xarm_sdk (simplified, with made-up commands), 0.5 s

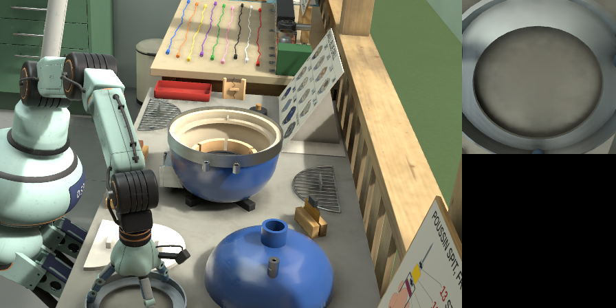R 298 -593 26, 1 0 -100, -50 -87 -1, 142, tips 0 -89 142, 76 43 144, -78 44 143. Base. Camera 482 -1634 901, -1 89 -46, 100 5 6
arm.set_servo_cartesian([298.2, -592.6, 26.1, -179.6, -0.3, -29.8])
arm.set_gripper_position(850)
arm.move_thumb(0.0, -89.3, 142.2)
arm.move_index(75.9, 43.3, 143.7)
arm.move_middle(-77.9, 43.9, 143.5)
base.move(0.0, 0.0, 0.0)

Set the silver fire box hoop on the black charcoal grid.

arm.set_servo_cartesian([298.5, -590.6, 43.1, -179.6, -0.3, -30.3])
arm.move_thumb(0.0, -110.3, 128.3)
arm.move_index(95.2, 55.7, 128.6)
arm.move_middle(-97.5, 55.1, 127.8)
base.move(0.1, 0.0, 0.0)
